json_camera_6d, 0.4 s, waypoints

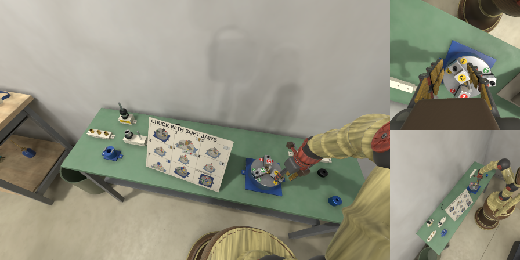R 420 223 832, 0 59 81, -97 20 -15, 60. Base. Camera 922, 0 -59 -81
{"arm": {"position": [0.420, 0.223, 0.832], "rotation": [0.246, 0.785, -0.568, -0.969, 0.199, -0.145], "gripper": 0.060}, "base": [0.000, 0.000, 0.000]}

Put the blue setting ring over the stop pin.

{"arm": {"position": [0.424, 0.217, 0.823], "rotation": [0.244, 0.787, -0.566, -0.970, 0.198, -0.143], "gripper": 0.060}, "base": [0.000, 0.000, 0.000]}
